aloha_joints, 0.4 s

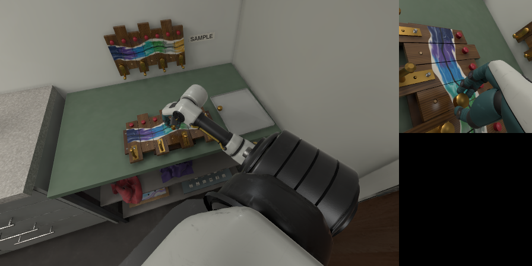R joints 1 31 113 34 -73 -1, 445 -331 87, 0 0 -100, 97 23 0, 20, tips 15 28 125, 25 62 126, 6 63 125, -10 43 56, -22 42 51. Torso joints 441. Base. Head -48 54. Camera 41 -59 685, 40 -43 -81, -74 -67 0
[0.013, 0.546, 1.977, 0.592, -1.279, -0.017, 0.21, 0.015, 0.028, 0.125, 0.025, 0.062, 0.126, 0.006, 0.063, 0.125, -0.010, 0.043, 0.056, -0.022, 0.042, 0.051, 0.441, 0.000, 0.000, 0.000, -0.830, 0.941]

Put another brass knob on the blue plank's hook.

[0.092, 0.256, 1.972, 0.418, -1.413, -0.200, 0.06, 0.016, 0.040, 0.122, 0.023, 0.054, 0.123, 0.006, 0.059, 0.123, -0.011, 0.043, 0.056, -0.021, 0.041, 0.051, 0.441, 0.000, 0.000, 0.000, -0.830, 0.941]
